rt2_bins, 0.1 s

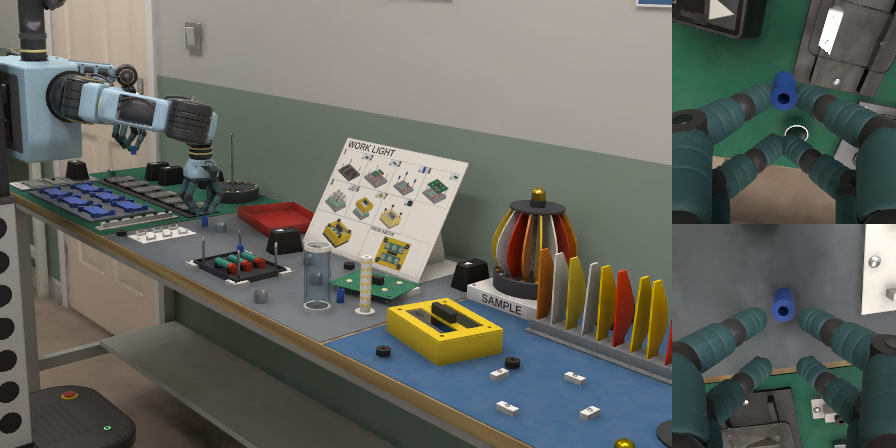R 376 -232 43, 0 0 -100, -99 14 0, 18, tips 19 -18 131, 19 16 130, -19 16 130, -19 -16 130. L 484 375 106, 0 0 -100, -98 -21 0, 9, tips 18 12 131, 19 -13 131, -19 -6 128, -19 5 128. Base. Camera -776 -2142 604, 62 74 -26, 77 -64 2

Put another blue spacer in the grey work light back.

0 128 128 126 128 128 128 203 128 128 128 128 128 128 128 128 128 128 128 128 128 128 128 128 128 128 255 128 128 128 128 128 128 128 128 128 128 128 128 128 128 128
